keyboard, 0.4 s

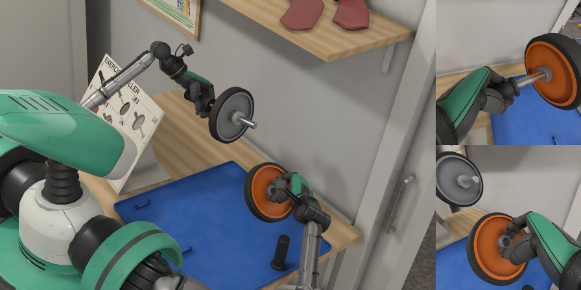R 243 926 1139, -48 69 54, 45 -34 83, 27, tips 15 25 124, 23 68 126, 5 68 125, -10 43 56, -22 42 51. L 51 851 1373, 27 77 -57, -79 -17 -59, 0, tips 15 -43 122, 20 -52 123, 4 -47 122, -12 -52 119, -27 -51 109. Base. Camera 2026, 6 57 82, 99 -10 0

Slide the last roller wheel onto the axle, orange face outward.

R> a9 r26 s35 i12 q2 j10 x15 L> a8 f39 s45
